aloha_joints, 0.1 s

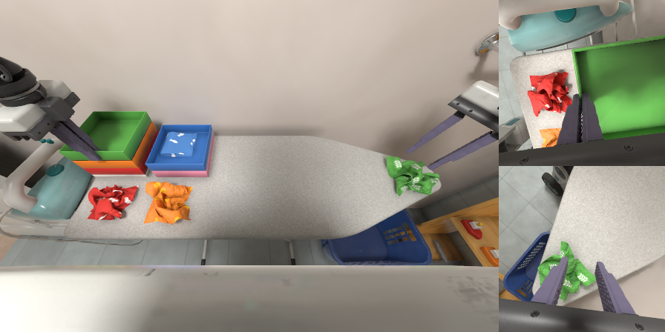R joints 123 80 -118 94 -75 91 68, 411 -452 1004, 0 17 -99, 82 57 10, 48. L joints 86 74 -76 104 -89 100 -60, 418 407 1001, 0 0 -100, 100 0 0, 3. Torso joints 384. Base. Head 0 55. Camera 142 0 1342, 57 0 -82, 0 -100 0
[1.502, 1.299, -1.326, 1.814, -1.545, 1.751, -1.054, 0.02, 2.141, 1.399, -2.066, 1.646, -1.308, 1.592, 1.192, 0.38, 0.384, 0.000, 0.000, 0.000, 0.001, 0.959]

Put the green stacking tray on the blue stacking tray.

[1.528, 1.283, -1.306, 1.809, -1.530, 1.792, -1.041, 0.00, 2.141, 1.399, -2.066, 1.646, -1.308, 1.592, 1.192, 0.38, 0.384, 0.000, 0.000, 0.000, -0.001, 0.958]
